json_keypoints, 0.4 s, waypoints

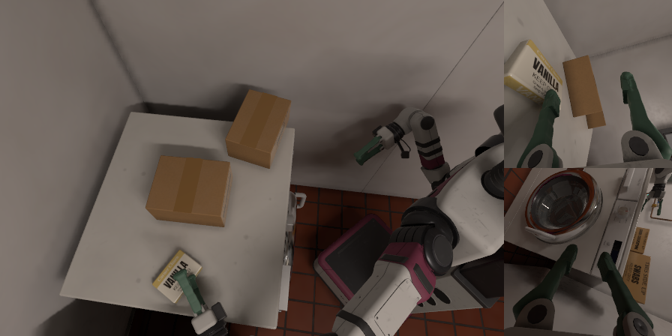R 342 -29 763, 8 91 -40, 18 38 91, 36. L 327 642 935, 99 -11 4, -4 1 100, 100. Camera 141 561 1700, 38 -26 -89, -60 -80 -3
{"right": {"points": [332.5, -138.3, 810.4, 337.4, -39.1, 737.6, 347.3, -18.0, 788.3]}, "left": {"points": [208.1, 655.0, 929.4, 324.6, 642.1, 994.6, 329.9, 641.4, 874.9]}}

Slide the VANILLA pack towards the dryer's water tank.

{"right": {"points": [334.4, -137.1, 813.3, 338.8, -37.6, 740.8, 348.7, -16.7, 791.6]}, "left": {"points": [207.2, 654.7, 931.4, 323.1, 640.3, 997.4, 329.1, 639.3, 877.6]}}
